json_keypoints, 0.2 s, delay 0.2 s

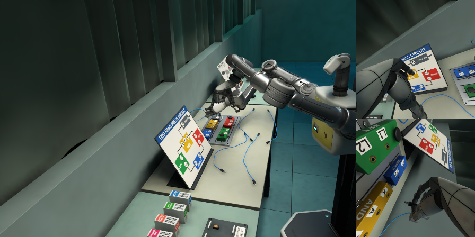R 675 -442 126, 65 -57 -50, 66 75 1, 0, tips 18 41 122, 23 60 124, 7 48 70, -11 45 62. L 617 -116 308, 0 0 -100, -100 0 0, 73, tips 9 10 133, 17 -111 135, 7 -47 80, -11 -44 71. Base. Camera 843 1381 899, 1 -92 -40, -100 2 -8
{"right": {"points": [596.7, -374.4, 185.9, 668.6, -449.9, 125.7, 681.8, -434.9, 126.0], "thumb": [18.1, 40.9, 122.3], "index": [23.5, 59.8, 123.6], "middle": [7.1, 48.3, 70.3], "ring": [-10.8, 45.3, 62.4]}, "left": {"points": [617.8, -116.4, 428.4, 571.1, -116.2, 308.5, 663.9, -116.2, 308.2], "thumb": [8.7, 10.1, 133.0], "index": [16.7, -110.7, 134.8], "middle": [6.8, -47.0, 80.3], "ring": [-11.2, -43.8, 71.1]}, "base": [0.0, 0.0, 0.000]}

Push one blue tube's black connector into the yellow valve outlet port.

{"right": {"points": [554.8, -415.1, 132.3, 646.8, -482.8, 93.9, 657.2, -465.7, 93.9], "thumb": [21.6, 61.4, 112.3], "index": [23.2, 41.5, 112.2], "middle": [7.1, 48.2, 69.3], "ring": [-10.8, 46.2, 61.9]}, "left": {"points": [617.7, -116.4, 428.3, 571.2, -116.2, 308.4, 663.9, -116.2, 308.3], "thumb": [8.8, 9.9, 133.1], "index": [16.6, -112.5, 134.8], "middle": [6.8, -46.7, 80.4], "ring": [-11.1, -43.8, 71.0]}}
